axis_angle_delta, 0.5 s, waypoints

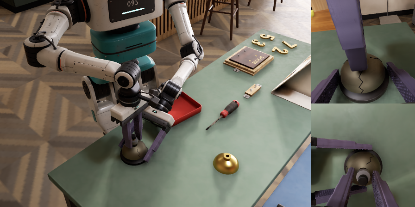R 556 -232 922, 0 0 -100, 35 -94 0, 37. L 555 -233 867, 34 -81 -47, -92 -38 -1, 98. Base. Camera 1235 -550 1677, -67 40 -63, 52 85 -1

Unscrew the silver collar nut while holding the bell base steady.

right position: 0.0 0.0 0.0; rotation: 0.01 0.01 -1.00 62.4
left position: 0.0 0.0 0.1; rotation: -0.77 -0.43 -0.47 0.2; gripper: 8.8
base: 0.0 0.0 0.0
